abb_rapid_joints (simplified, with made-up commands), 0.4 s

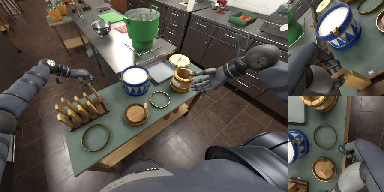R joints -24 71 39 130 -90 80 -48, 415 -320 1176, 40 80 -45, 15 -54 -83, 96, tips 15 -12 123, 21 106 124, 4 106 125, -13 107 122, -28 104 102. L joints 69 32 -68 49 106 -65 -66, 675 214 1012, 3 -7 -100, -34 94 -7, 6, tips 16 -35 124, 23 -57 125, 7 -56 126, -10 -40 61, -21 -40 55. Torso joints 825. Base. Head -14 53. Camera 123 -18 1528, 58 -15 -80, -24 -97 0
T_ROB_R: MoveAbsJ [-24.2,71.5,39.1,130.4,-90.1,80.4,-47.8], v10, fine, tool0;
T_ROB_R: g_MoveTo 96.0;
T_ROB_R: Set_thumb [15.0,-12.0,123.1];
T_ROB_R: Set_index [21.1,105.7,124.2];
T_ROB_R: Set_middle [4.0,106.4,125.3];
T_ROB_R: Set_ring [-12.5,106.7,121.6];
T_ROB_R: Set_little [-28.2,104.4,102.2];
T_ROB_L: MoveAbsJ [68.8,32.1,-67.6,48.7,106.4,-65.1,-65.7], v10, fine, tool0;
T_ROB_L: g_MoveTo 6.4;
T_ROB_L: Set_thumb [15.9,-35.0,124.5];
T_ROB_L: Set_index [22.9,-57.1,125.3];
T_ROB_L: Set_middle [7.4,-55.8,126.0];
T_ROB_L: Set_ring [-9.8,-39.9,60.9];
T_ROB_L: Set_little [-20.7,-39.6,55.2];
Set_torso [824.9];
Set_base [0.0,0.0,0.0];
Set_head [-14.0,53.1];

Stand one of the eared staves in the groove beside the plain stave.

T_ROB_R: MoveAbsJ [-24.2,71.4,39.1,130.3,-90.2,80.4,-47.8], v10, fine, tool0;
T_ROB_R: Set_index [21.1,105.6,124.3];
T_ROB_R: Set_middle [3.9,106.3,125.3];
T_ROB_R: Set_ring [-12.6,106.7,121.6];
T_ROB_R: Set_little [-28.2,104.3,102.2];
T_ROB_L: MoveAbsJ [69.4,34.6,-72.2,69.0,100.8,-58.2,-47.2], v300, fine, tool0;
T_ROB_L: g_MoveTo 0.0;
T_ROB_L: Set_thumb [17.5,-57.7,115.5];
T_ROB_L: Set_index [21.1,-46.3,121.3];
T_ROB_L: Set_middle [5.7,-43.1,119.8];
T_ROB_L: Set_ring [-9.8,-41.0,57.3];
T_ROB_L: Set_little [-20.8,-39.6,52.9];
